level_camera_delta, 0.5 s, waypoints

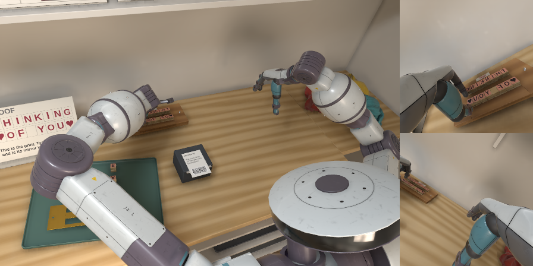R 356 772 950, 0 100 0, -39 0 92, 119, tips 21 -14 152, 30 130 154, 6 130 155. L -141 955 963, -2 100 4, 47 5 -88, 10, tips 22 -37 152, 24 -80 154, 9 -55 79. Base. Camera 1018, 9 72 69, 99 -12 0

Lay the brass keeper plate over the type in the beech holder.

R500500499i500500500m500500500 L476468410498508500515t500511501i499489501m499499511 B500500500
